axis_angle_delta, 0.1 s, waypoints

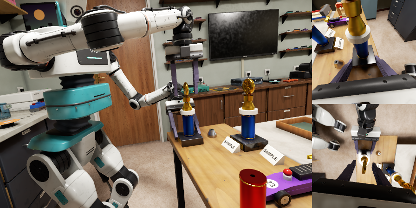R 519 -7 942, -1 0 -100, 96 28 -1, 64. L 511 17 760, 27 -67 -69, -93 -37 0, 85. Camera 586 -629 1031, -28 94 -20, 96 27 -10

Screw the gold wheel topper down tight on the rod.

right position: 0.0 0.0 0.0; rotation: 0.00 0.00 1.00 21.5
left position: 0.1 0.0 0.1; rotation: 0.01 -0.16 -0.99 0.6; gripper: 7.1
